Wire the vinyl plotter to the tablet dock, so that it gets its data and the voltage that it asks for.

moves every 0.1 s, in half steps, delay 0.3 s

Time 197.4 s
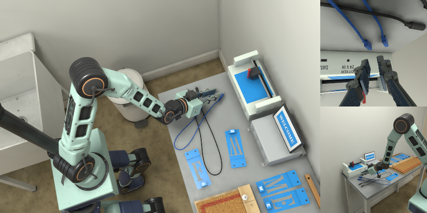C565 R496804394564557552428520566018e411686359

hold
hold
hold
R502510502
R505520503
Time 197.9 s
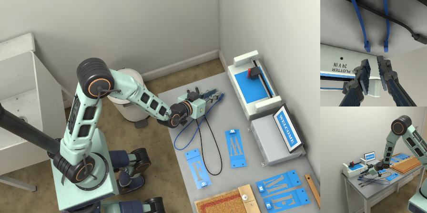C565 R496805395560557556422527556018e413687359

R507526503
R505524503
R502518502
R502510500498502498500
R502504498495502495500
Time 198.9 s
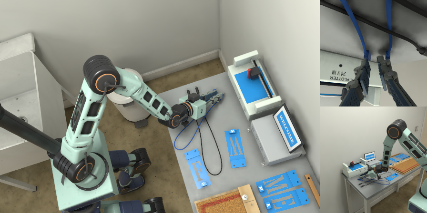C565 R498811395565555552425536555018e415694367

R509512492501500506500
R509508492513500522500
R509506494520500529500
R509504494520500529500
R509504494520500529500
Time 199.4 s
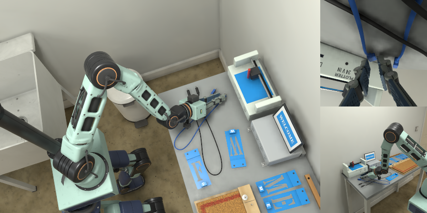C565 R500813393567554551426540554018e416696368

R509504494520500529500
R509504494520500527500
R507504496517500525500
R504502497511500516500
hold
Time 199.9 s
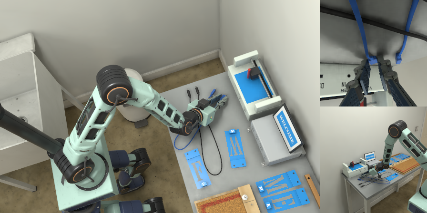C565 R503814392551559562420508559018e427694354

hold
R500500502500500498482
hold
R500500500
hold
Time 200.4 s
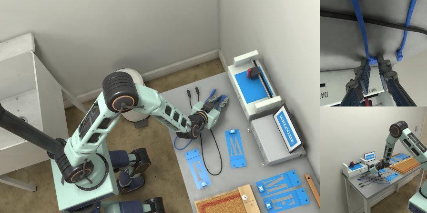C565 R503814391547559565419500559018e430695351

hold
hold
R501478496500506500500e482484502
R503458487500512500500e466466495
R509456463502522498500e467466488
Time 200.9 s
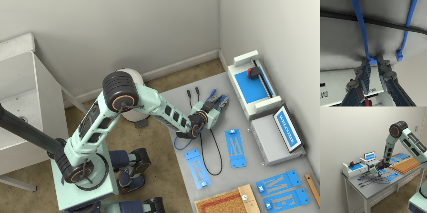C565 R503814391548559565419500559016e430695351

R518468437504530497500e475476489
R522480426504534497500
R523488424501536496500
R523496422500536498500
R525498423498536500500
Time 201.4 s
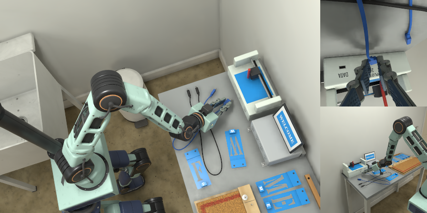C565 R507805379562557554434500575016e422687348

R527506425498536502500
R527516431498534502500
R525524444499530504500
R522524457499522504500
R514514477498512502500
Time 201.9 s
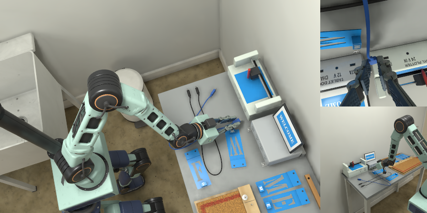C565 R514806358576558530463500593016e422687349

hold
R498500500
hold
R500500500
R502500500
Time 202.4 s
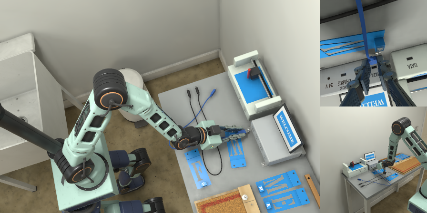C565 R517809353577560522473500596016e424690351

R510496498507500503500
R519490494511498504500
R520492496
R515498501502498502500e505502497
R513500505
R511500504
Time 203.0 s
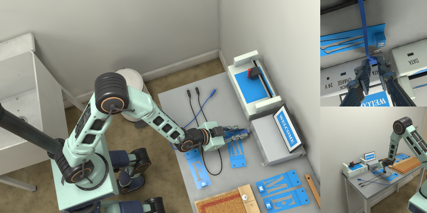C565 R520808352576560525472495596016e426689346

R511498502
R511498502
hold
hold
R509498502
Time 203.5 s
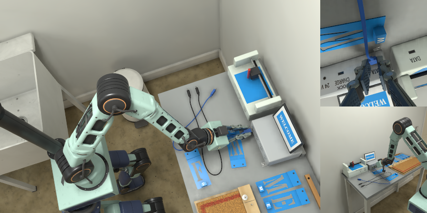C565 R523808353576560526472495596016e427690347

R513498505
R515498505
R518498507
R522498508
R522498508
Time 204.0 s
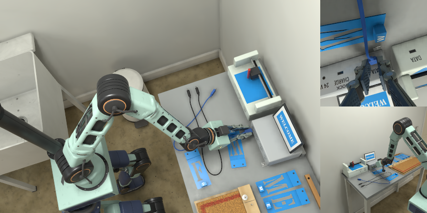C565 R523808353575561525472495596016e427690346

hold
hold
R507498503
R496500499
R494500499
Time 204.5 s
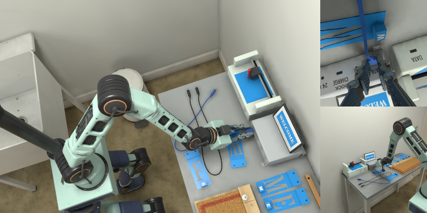C565 R524808353575561525472495596016e428690346

hold
hold
R496500499500500500510
R496500499500500500509
hold
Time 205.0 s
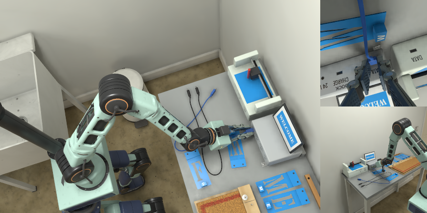C565 R524808353576560526472495596016e428691347

hold
R492488500498500500500
R477468497494498499500
R464460505493490497500
R458468523493476497500
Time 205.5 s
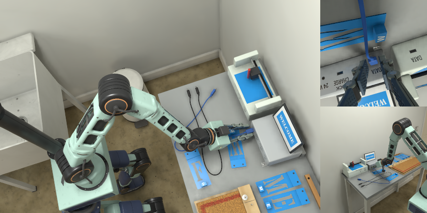C565 R523807353576560525472495596025e426689347

R456482536496466499500
R459490539498462500500
R465498540500462502500
R466502544500462502500e509500484
R466500544502462500500
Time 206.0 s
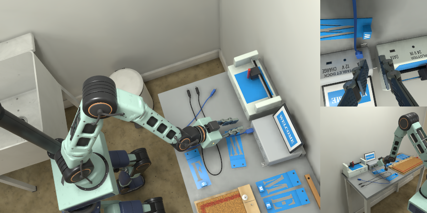C565 R512800359570560539451501587025e419682340

R466500544502462500500
R468500541500462500500
R466500544500462500500
R468500543500462502500
R468500541500462502500
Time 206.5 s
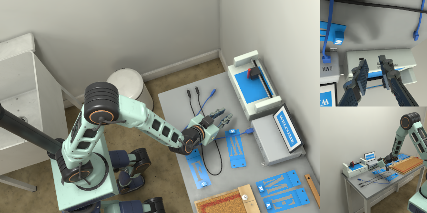C565 R503800371551560561423501564025e422682336

R468500541500462500500
R466502544502462500500
R468504545502462500500
R468506543500462500500
R466508544500462500500e519524523
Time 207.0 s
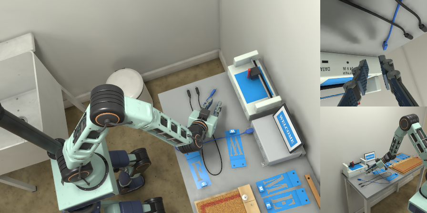C565 R493800383526560575405500533025e426685336

R468510545500462500500
R468518545500462500500
R468526543500464500500
R471528539500468502500
R476524533502474502500
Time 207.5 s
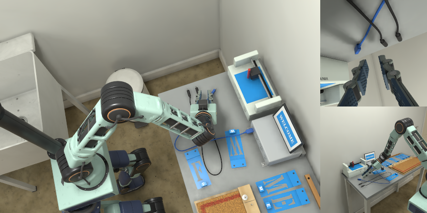C565 R484803395498561579400500497025e431692342

R484516522502482500500
hold
hold
R500500500500500500500
hold
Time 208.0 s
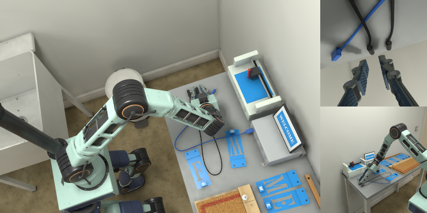C565 R479808402481560578403500476025e436699346

R500506500
R502514500
R502520500
R502522500
R500518500
R500514500
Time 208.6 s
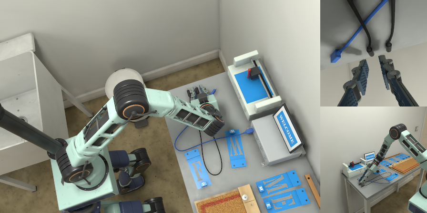C565 R479810402481560578403500476025e438700346

R500508500
hold
R500502498
R500502498500500500475
hold
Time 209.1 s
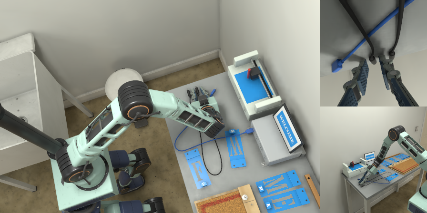C565 R479814402481560578403500476025e439703347

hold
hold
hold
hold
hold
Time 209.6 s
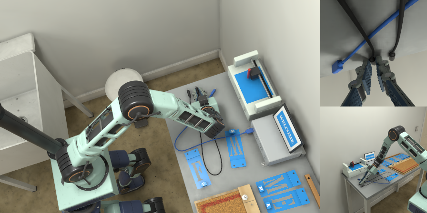C565 R479814402481560578403500476011e439703346

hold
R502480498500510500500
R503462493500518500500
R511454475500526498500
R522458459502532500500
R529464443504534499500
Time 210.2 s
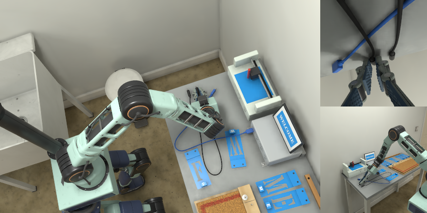C565 R479811401485560579402500481011e436698345

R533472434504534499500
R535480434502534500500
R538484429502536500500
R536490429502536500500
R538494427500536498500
